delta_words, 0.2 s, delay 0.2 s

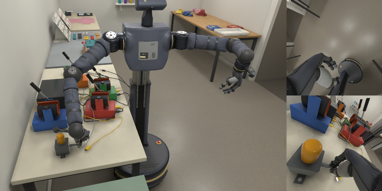R -331 876 892, -10 99 0, -1 0 100, 0, tips 14 40 126, 25 51 126, 7 53 127, -10 40 66, -21 39 60. L 472 579 1046, -66 74 12, -74 -61 -28, 29, tips 15 -25 124, 23 -68 126, 6 -69 125, -10 -40 66, -22 -39 59. Base. Camera 1711, 2 52 85, 100 -4 0

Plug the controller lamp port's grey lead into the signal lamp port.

R left 14 up 1 near 4 tipaway 0t504527488i495487495m497485491r500500497l501500497 L left 1 open 1t499501500i500499500m500500500r500500500l501500499 B500500500
